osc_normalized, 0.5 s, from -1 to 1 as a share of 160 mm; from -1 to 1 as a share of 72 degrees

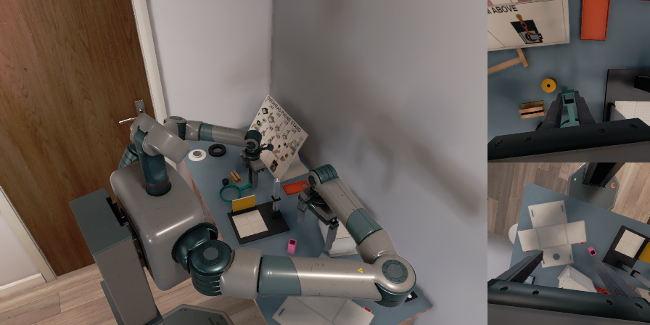R 489 -184 272, 0 0 -100, 0 100 0, 128. L 587 323 44, 0 0 -100, -10 -99 0, 28. Base. Camera -147 -739 1317, 41 63 -66, 83 -56 -2

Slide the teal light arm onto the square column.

[0.000, 0.000, 0.000, 0.000, 0.000, 0.000, -1.00, -0.012, -0.187, 0.670, -0.003, 0.002, -0.035, 0.72, 0.000, 0.000, 0.000]
